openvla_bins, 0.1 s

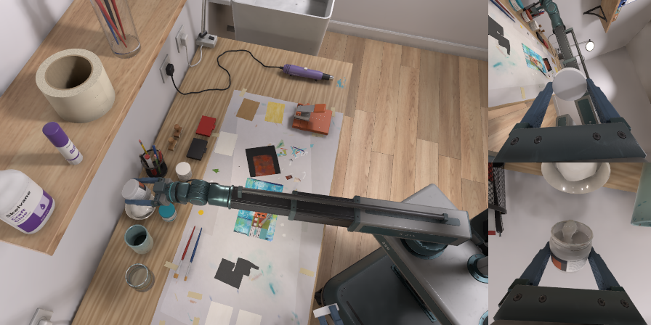R -369 95 1196, -96 0 28, -14 86 -48, 66. L 221 402 963, -26 -85 46, 26 -52 -81, 65. Camera 1252, 1 -48 -88

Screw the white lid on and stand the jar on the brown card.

130 130 131 129 132 126 179 128 128 128 128 128 128 177
